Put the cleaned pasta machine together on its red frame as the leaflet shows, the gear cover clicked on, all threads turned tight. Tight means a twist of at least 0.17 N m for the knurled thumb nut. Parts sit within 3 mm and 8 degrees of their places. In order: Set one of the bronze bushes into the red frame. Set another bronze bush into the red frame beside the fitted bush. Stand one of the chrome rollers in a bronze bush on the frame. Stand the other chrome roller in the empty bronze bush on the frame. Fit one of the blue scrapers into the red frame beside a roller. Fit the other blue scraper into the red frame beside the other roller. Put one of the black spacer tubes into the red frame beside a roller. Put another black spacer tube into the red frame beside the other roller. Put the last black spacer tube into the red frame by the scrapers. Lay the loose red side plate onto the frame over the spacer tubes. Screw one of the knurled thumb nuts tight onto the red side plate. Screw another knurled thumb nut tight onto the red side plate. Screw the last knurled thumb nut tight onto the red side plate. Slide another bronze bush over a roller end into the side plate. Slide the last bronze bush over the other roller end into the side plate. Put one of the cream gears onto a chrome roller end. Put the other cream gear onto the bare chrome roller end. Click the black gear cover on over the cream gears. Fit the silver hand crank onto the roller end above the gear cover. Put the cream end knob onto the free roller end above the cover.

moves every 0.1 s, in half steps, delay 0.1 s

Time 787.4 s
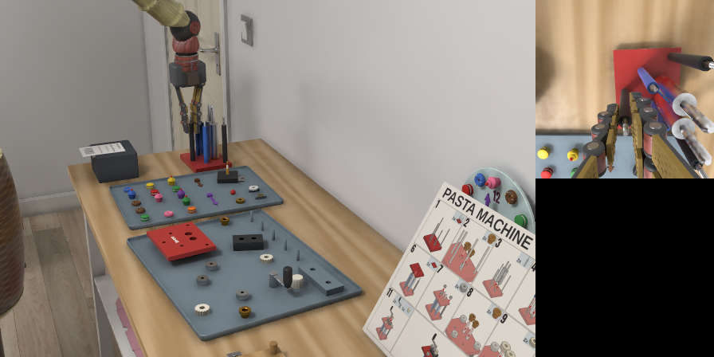C522 R445660741500600500590500543012e386534673

hold
hold
hold
hold
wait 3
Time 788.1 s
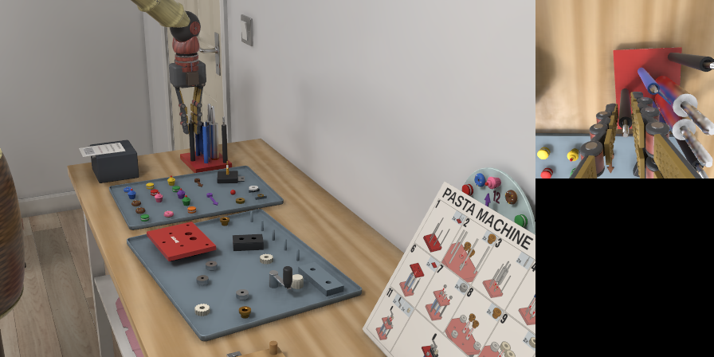C522 R445661741500600500590500543018e386534674

hold
R499494496
R499492496
R499484498
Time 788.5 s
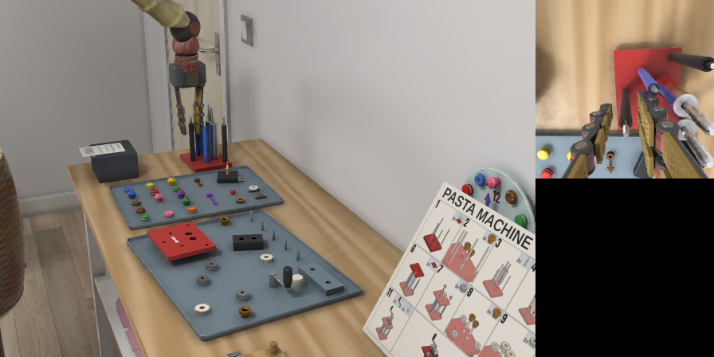C522 R445661741500600500590500543028e386534674

R499470498
R499454498
R499442496
R499432496
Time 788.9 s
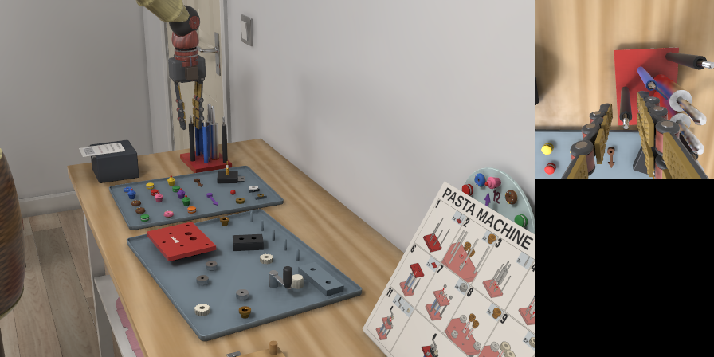C522 R445654741500600500590500543028e384529672

R501424496
R500430498
R499442498
R499468498
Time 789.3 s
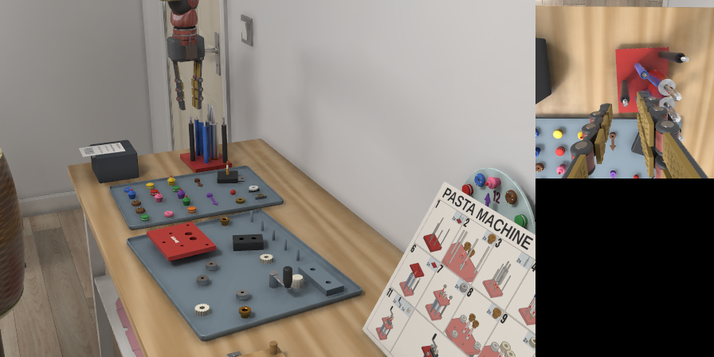C522 R445641741500600500591500543028e382523669

hold
hold
R499496496
hold
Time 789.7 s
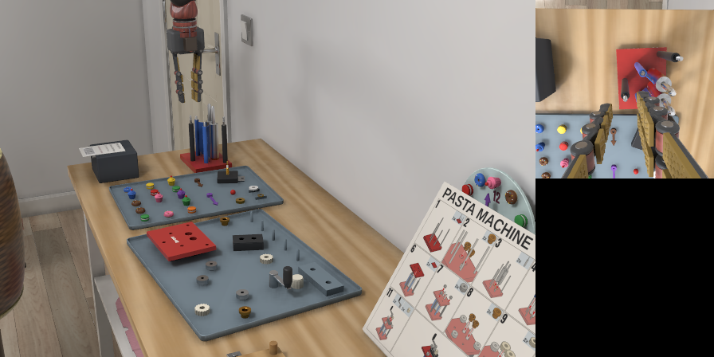C522 R445638741500600500590500543028e382522669

R499496487500500500540
R500502473500500500540
R501506453500500500540
R500510434500500500540
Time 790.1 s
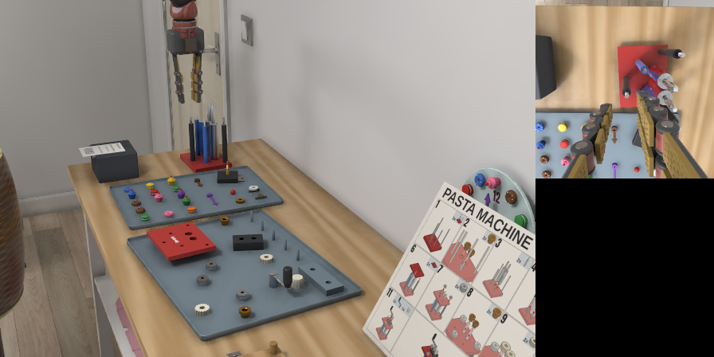C522 R445638738500600500590500543028e382520666

R500512416500500500540
R502512402500498500540
R502512391500498500540
R501512389500500500540
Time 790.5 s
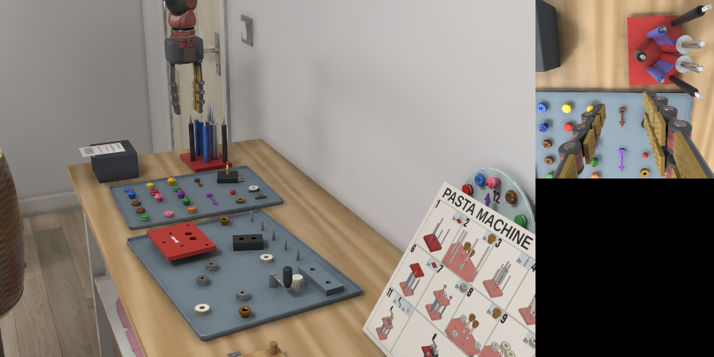C522 R445641722500600500590500543049e381515659

R501510387500500500540
R503510387498498501540
R503510387498498501540
R503510389498498500540
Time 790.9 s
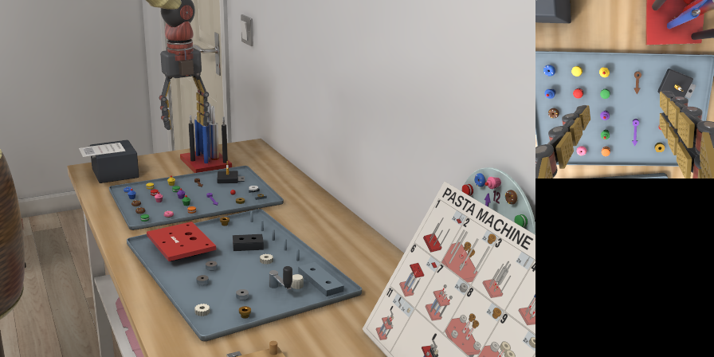C522 R446644698500600500590500544084e381508647

R501510387
R501508387
R501510387
R503510389500498500500
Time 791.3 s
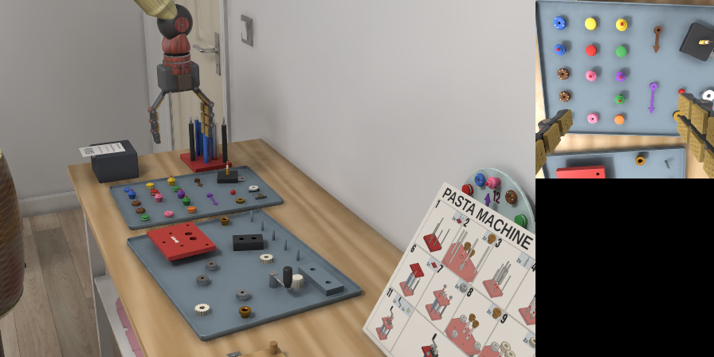C522 R447647672500600500589500545123e381503633

R501514387
R503514389
R503518389
R502520391
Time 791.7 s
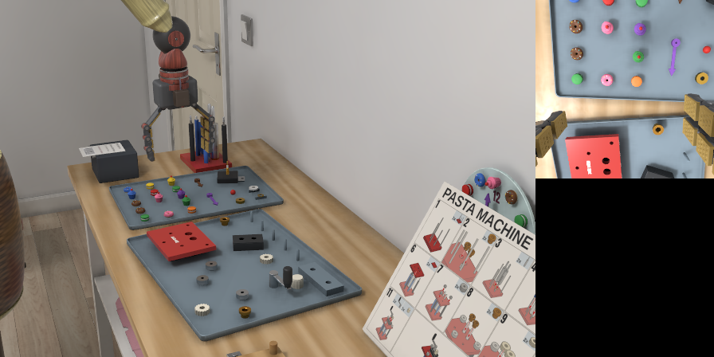C522 R447650648500600501589500546124e382502622

R502524391498498500500
R500528393
R502536402
R501544414
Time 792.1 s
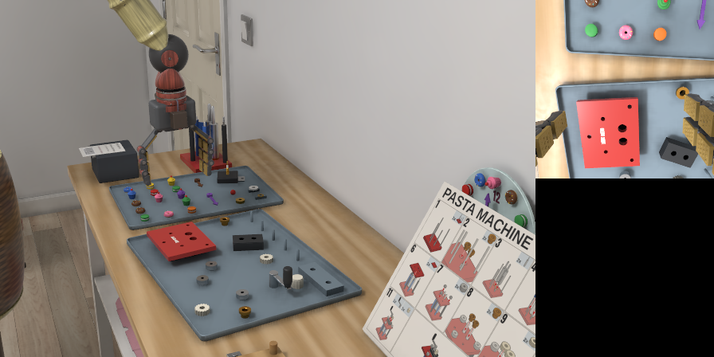C522 R448657625499600502589500546124e386504612

R500552436
R500556461
R500552482
R500538494
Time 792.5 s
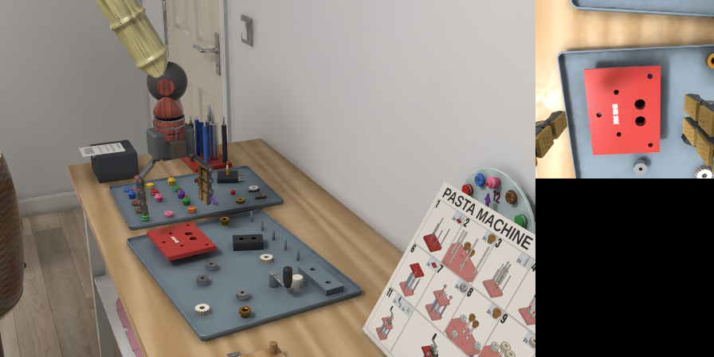C522 R448668613499600501589500546124e393511607

R496522501498498500500
R496506501
hold
hold
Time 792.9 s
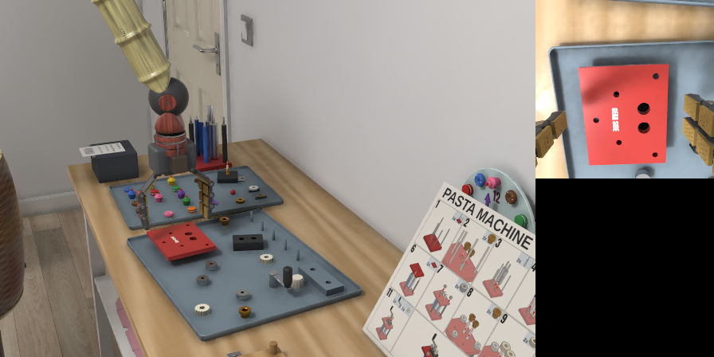C522 R448673613499600501588501547124e395513607

hold
hold
hold
R497496503
R497496505
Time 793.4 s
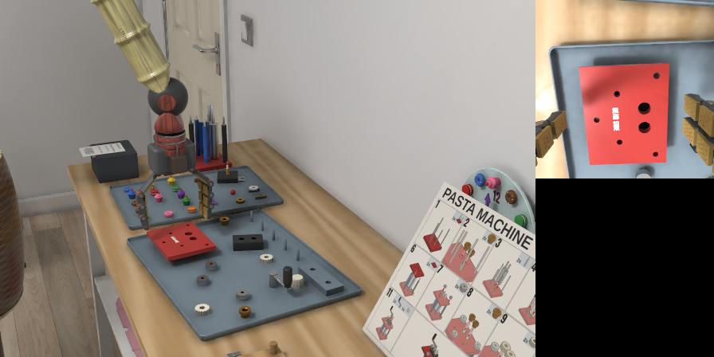C522 R448673613499600500588500547124e395513608

hold
hold
hold
R498510500
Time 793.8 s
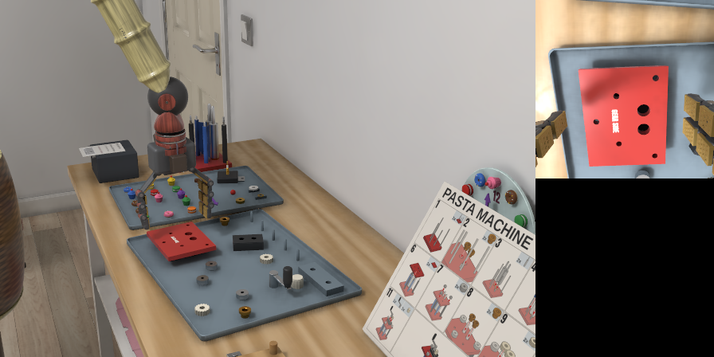C522 R448673613499600500588500547124e395513608

R498522501498502500500
R496532501
R498532501
R496528499
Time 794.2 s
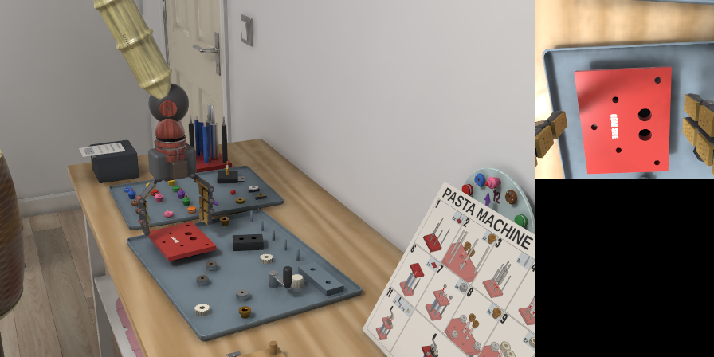C522 R448679613499600500589501546124e398518609

R496518499
hold
R498500501
hold
